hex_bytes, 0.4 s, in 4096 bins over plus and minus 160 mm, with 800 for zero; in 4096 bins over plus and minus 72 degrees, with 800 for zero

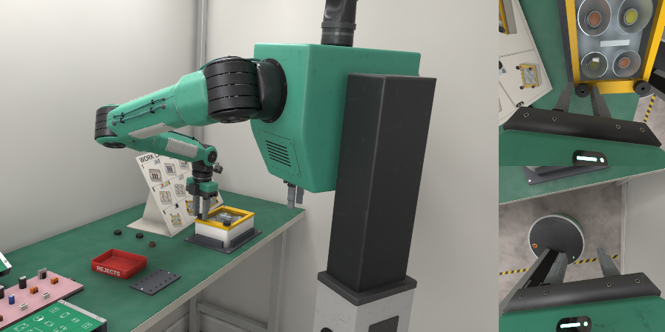R 174 455 1362, 0 100 0, 49 0 87, 56. L -133 540 1436, -1 100 0, 73 0 -68, 34. Base. Camera 635, 1 24 97, 100 -6 0

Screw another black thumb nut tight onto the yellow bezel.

8008008008008008007E88068008017FF8012E9B05800800800
